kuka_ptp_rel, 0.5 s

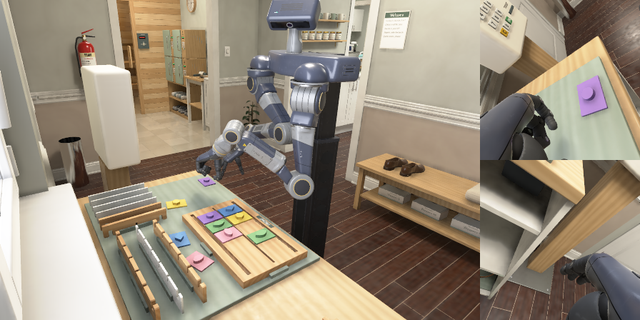R joints 84 -50 -3 122 36 -70 -94, 211 -240 786, 0 0 -100, 100 0 0, 96, tips 15 -12 123, 21 106 124, 4 106 125, -13 107 122, -28 104 102. L joints 39 15 -54 117 30 -91 -33, 404 80 931, 10 7 -99, -53 85 0, 24, tips 16 -20 106, 16 -74 108, 7 -43 74, -10 -40 66, -21 -39 59. Torso joints 623. Base. Camera 656 1145 1448, -31 -87 -37, -94 33 1

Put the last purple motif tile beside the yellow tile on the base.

R: PTP_REL {A1 -0.03, A2 -0.07, A3 0.14, A4 0.05, A5 0.15, A6 -0.03, A7 -0.11}
L: PTP_REL {A1 -13.08, A2 7.73, A3 -3.23, A4 -9.84, A5 7.07, A6 6.53, A7 -2.07}
L: GRIP(24.5)
